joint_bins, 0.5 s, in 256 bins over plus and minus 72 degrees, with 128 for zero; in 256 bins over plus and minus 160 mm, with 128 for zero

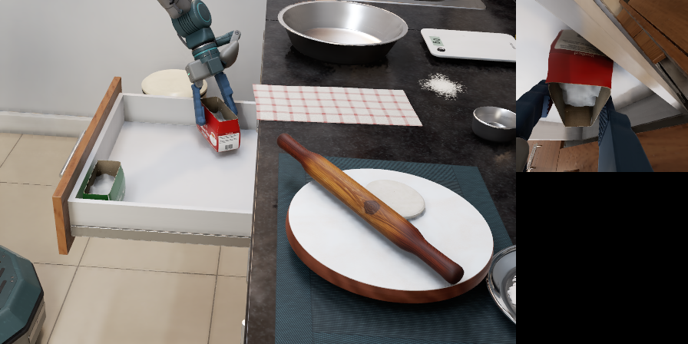R joints -23 70 69 120 -40 -43, 759 159 79, 44 -42 -79, 86 45 24, 68. Torso joints 129. Camera 830 -1340 845, 0 85 -53, 100 3 6

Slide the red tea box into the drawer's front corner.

122 119 151 130 121 158 176 128
